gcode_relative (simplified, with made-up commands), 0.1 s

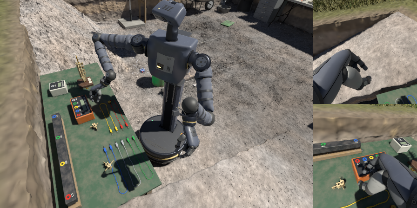R 426 -391 933, 46 15 -87, 33 -94 1, 11, tips 15 28 124, 15 65 125, 6 43 74, -10 40 66, -21 40 59. L 607 331 1128, 44 -26 -86, -46 -89 3, 8, tips 15 -30 124, 16 -63 125, 6 -44 74, -10 -40 66, -21 -39 60. Base. Camera 992 396 1831, -62 -31 -72, -48 87 4

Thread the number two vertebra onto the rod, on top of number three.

T1 G91 G1 X18.8 Y19.0 Z-5.3 A0.0 B-0.4 C3.7 S11.4
T2 G91 G1 X0.0 Y0.0 Z0.0 A0.0 B0.0 C0.0 S8.1
